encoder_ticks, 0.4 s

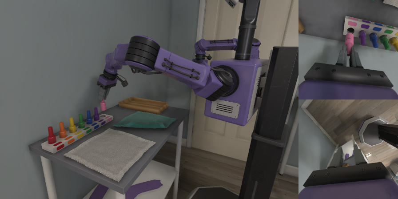R joints 170 62 30 128 -25 -104 0, 371 -269 193, 1 0 -100, -98 18 -1, 34. L joints 133 57 44 96 -67 -74 70, 602 368 132, 40 11 -91, -26 97 0, 14. Torso joints 629. Base. Camera -145 863 390, 62 -73 -29, -76 -65 2
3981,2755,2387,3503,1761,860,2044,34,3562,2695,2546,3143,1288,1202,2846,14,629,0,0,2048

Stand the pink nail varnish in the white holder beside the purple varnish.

3981,2755,2387,3503,1762,860,2044,34,3535,2695,2532,3144,1248,1250,2843,0,629,0,0,2048
